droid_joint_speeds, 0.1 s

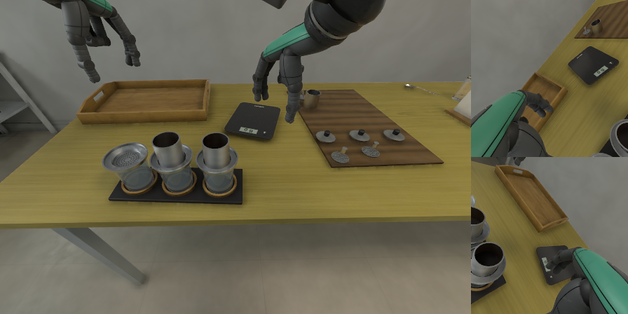R joints 129 46 -84 109 85 -75 40, 557 -73 365, 2 -1 -100, 89 45 1, 74, tips 15 2 124, 24 92 125, 6 91 125, -10 40 66, -21 39 59. L joints 127 57 -76 96 90 -82 21, 601 225 419, 1 0 -100, -94 34 -1, 74, tips 15 -2 125, 24 -91 126, 6 -92 125, -10 -40 66, -21 -39 59. Torso joints 101. Base. Head 0 24. Camera 238 0 528, 73 0 -69, 0 -100 0

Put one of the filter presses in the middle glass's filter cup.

[0.01, 0.42, 0.10, -0.17, 0.15, -0.09, -0.47, 0.22, 0.000, 0.000, 0.000, 0.000, 0.000, 0.000, 0.000, 0.000, 0.000, 0.000, 0.000, 0.000, 0.000, 0.000, 0.000, -0.01, 0.01, -0.01, 0.01, 0.00, 0.01, 0.00, 0.22, 0.000, 0.000, 0.000, 0.000, 0.000, 0.000, 0.000, 0.000, 0.000, 0.000, 0.000, 0.000, 0.000, 0.000, 0.000, 0.004, 0.000, 0.000, 0.00, 0.00, 0.00]
